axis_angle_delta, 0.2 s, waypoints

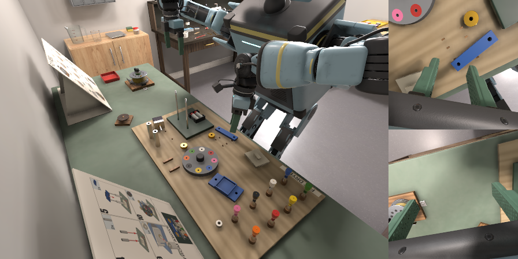R 362 -310 231, 0 0 -100, 1 100 0, 110. L 393 131 86, 18 0 -98, -70 -71 -13, 42. Base. Camera 800 510 522, -42 -65 -64, -83 56 -3

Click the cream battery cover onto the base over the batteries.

right position: 0.0 0.0 0.0; rotation: -0.84 0.54 -0.12 0.1
left position: -0.2 5.1 -0.1; rotation: -0.10 0.32 0.94 14.3
base: 0.0 0.0 0.0
